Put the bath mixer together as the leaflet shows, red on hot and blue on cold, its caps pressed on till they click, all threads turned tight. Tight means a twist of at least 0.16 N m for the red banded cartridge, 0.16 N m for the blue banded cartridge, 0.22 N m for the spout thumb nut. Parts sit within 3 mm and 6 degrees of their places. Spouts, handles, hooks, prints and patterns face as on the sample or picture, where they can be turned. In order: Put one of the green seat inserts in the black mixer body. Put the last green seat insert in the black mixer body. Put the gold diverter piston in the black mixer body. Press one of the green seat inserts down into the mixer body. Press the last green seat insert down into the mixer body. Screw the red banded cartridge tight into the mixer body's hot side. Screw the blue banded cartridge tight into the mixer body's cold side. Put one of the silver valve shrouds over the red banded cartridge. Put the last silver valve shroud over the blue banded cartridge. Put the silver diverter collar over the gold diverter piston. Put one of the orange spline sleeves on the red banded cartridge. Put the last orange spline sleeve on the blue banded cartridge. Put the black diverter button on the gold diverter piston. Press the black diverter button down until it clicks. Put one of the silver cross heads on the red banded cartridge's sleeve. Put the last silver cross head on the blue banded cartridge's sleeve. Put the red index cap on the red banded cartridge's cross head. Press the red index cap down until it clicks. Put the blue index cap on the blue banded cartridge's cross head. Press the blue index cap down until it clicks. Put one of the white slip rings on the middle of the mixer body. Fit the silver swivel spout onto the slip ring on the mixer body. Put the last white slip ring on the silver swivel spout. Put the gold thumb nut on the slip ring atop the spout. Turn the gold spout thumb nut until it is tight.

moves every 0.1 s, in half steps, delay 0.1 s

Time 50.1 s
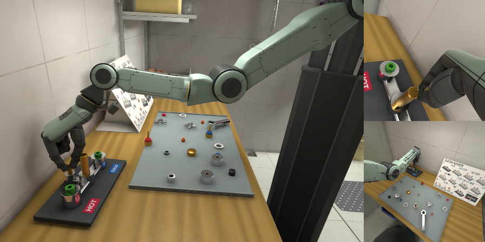C525 R427596379499600496416497446000t520544649i523565650m508554576r486551568e535543413

R500504500
R500500500
R500500500
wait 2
Rt501505499i500496499
Rt500499500i500499500
R500500500i500501500
Rt500499500
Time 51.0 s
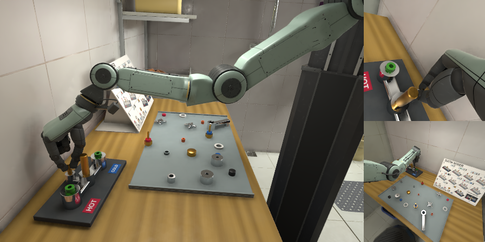C525 R427596379499600496416497445000t520543649i522566651m508554576r486551568e535543413

Ri500501500
Rt500499500i500501500
Rt501496500i500504500
Ri500504499
Rt500498500i499504500m500500502r500499502
Rt499500500m500501505r500498506
Rt499501500m500498508r500499506
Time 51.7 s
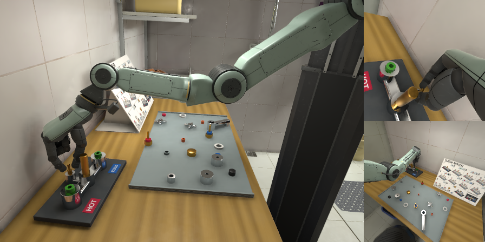C525 R427596379499600496416497445004t521539649i522571650m508554576r486551568e535543413

Rm500499505r500499507
Rm500497506r500499506
Rm500499505r500499505
hold
Rm500501502
